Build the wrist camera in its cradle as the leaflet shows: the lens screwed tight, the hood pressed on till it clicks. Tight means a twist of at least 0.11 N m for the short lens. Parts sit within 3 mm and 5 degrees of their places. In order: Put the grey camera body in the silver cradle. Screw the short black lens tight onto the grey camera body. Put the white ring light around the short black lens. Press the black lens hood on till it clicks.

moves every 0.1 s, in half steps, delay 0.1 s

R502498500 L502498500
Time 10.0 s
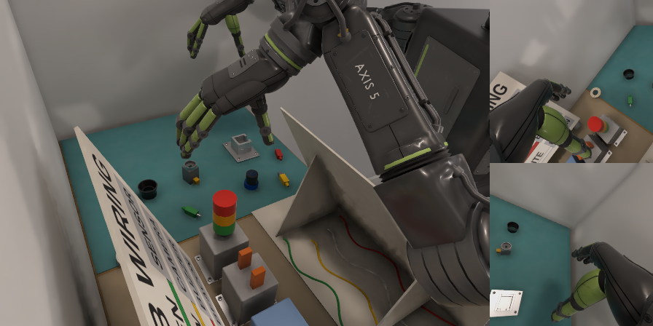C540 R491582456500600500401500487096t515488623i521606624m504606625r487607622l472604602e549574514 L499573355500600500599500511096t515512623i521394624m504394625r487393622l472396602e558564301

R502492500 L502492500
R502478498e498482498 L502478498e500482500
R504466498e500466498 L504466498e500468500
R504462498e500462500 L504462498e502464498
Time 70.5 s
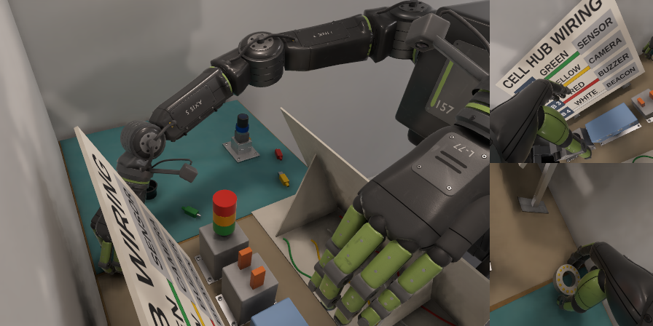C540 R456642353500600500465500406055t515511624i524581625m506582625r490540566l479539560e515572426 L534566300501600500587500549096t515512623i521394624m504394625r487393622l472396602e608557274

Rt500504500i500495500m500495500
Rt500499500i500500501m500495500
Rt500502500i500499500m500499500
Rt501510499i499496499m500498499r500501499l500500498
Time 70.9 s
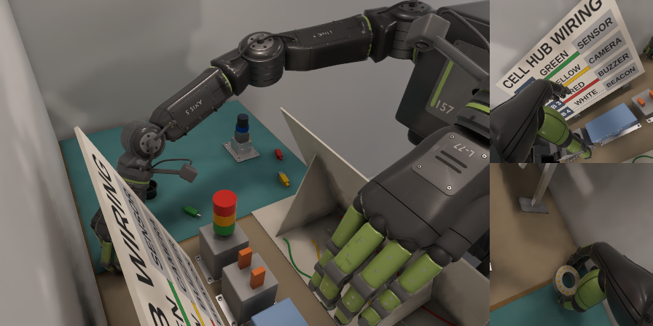C540 R456642353500600500465500406052t515511624i524578626m506578625r490540566l479539560e515572426 L534566300501600500587500549096t515512623i521394624m504394625r487393622l472396602e608557274

R504496502t501518498i499493499m500495499r500500497
R504490500t501519497i499492499m500493498l501500497
R502484502i499490499m500491498r500500497
R502478502i499489499m500490498r500500497l501501498
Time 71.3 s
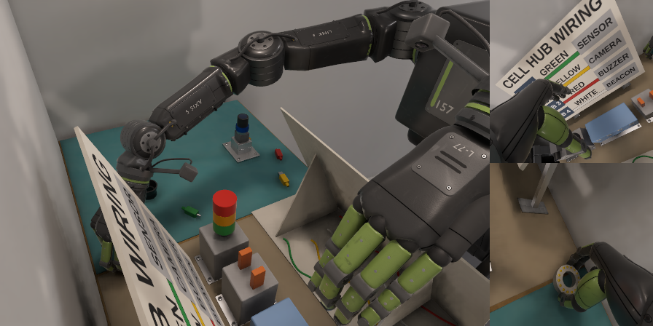C540 R456641353500600500465500406048t515514624i524578625m506578625r490540563l479540557e515571426 L534566300501600500587500549096t515512623i521394624m504394625r487393622l472396602e608557274

R504476502r500500497l500500498
R504478502t501518498r500500497l500500498
R504482502
Ri499491498r500501497l500501498
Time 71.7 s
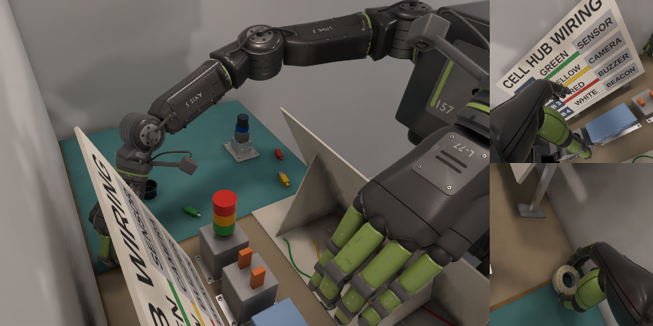C540 R456637353500600500465500406048t515513624i524577626m506577625r490540559l479540554e514568428 L534566300501600500587500549096t515512623i521394624m504394625r487393622l472396602e608557274

hold
hold
R511482513m500492498r499501499l500501498
R520468529
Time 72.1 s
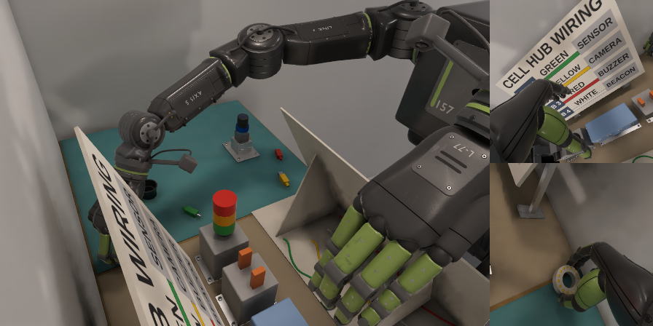C540 R456636354500600500465500406048t515513624i524577625m506577625r490541557l478541552e514567430 L533566300501600500587500549096t515512623i521394624m504394625r487393622l472396602e608557274

R531462552
R542466572t500519497r500501499
R549468585500500498500
R556472589
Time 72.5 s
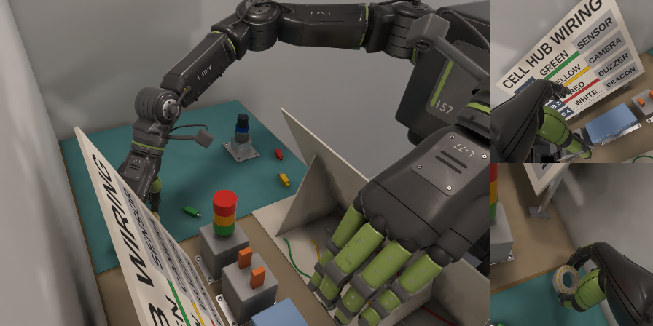C540 R464629368499600500465500406048t514514624i524577625m506577625r490542556l478542551e513558450 L534566301501600500587500549096t515512623i521394624m504394625r487393622l472396602e608557274

R556472589
R555470587500498498500
R554470589
R556472591500500498500
